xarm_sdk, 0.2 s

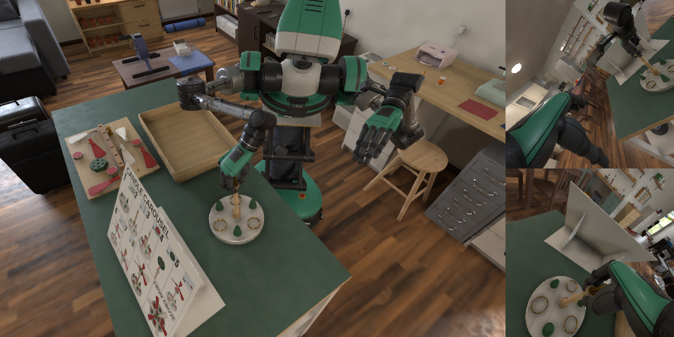R 605 -215 190, 1 0 -100, 64 -77 0, 5, tips 13 36 124, 24 55 125, 5 56 125, -10 43 56, -22 42 51. L 556 149 309, 42 -6 -90, -65 67 -35, 96, tips 15 12 123, 21 -106 124, 4 -106 125, -13 -107 122, -28 -104 102. Base. Camera 1109 -154 834, -67 -2 -74, -5 100 2
right.set_servo_cartesian([605.0, -215.2, 189.8, 179.8, -0.4, 40.0])
right.set_gripper_position(42)
right.move_thumb(13.0, 36.2, 124.4)
right.move_index(23.9, 55.4, 125.0)
right.move_middle(5.4, 56.5, 124.9)
right.move_ring(-9.8, 42.7, 56.5)
right.move_little(-21.6, 41.7, 51.1)
left.set_servo_cartesian([555.9, 148.6, 309.4, -158.7, 14.1, -130.3])
left.set_gripper_position(850)
left.move_thumb(15.0, 12.0, 123.1)
left.move_index(21.1, -105.7, 124.2)
left.move_middle(4.0, -106.2, 125.3)
left.move_ring(-12.6, -106.9, 121.5)
left.move_little(-28.1, -104.4, 102.2)
base.move(0.0, 0.0, 0.0)

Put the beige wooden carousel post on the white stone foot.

right.set_servo_cartesian([605.9, -215.6, 191.4, 179.7, 0.4, 17.0])
right.set_gripper_position(0)
right.move_thumb(19.0, 54.2, 118.4)
right.move_index(22.0, 47.7, 122.1)
right.move_middle(5.4, 50.5, 121.9)
right.move_ring(-10.0, 42.9, 57.1)
right.move_little(-21.3, 41.7, 51.0)
left.set_servo_cartesian([556.3, 148.6, 309.4, -158.6, 14.0, -130.4])
left.move_index(21.1, -105.6, 124.2)
base.move(0.0, -0.1, 0.0)
